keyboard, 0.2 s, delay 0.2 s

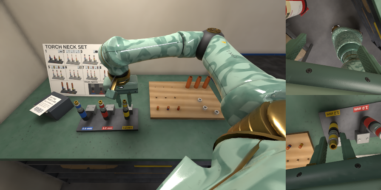R -73 352 316, 1 100 1, -100 1 -9, 28. L -409 214 -47, 0 100 0, 77 0 64, 110. Base. Head -40 44. Camera 512, 0 69 72, 100 0 0

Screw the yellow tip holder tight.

R> q23 l1
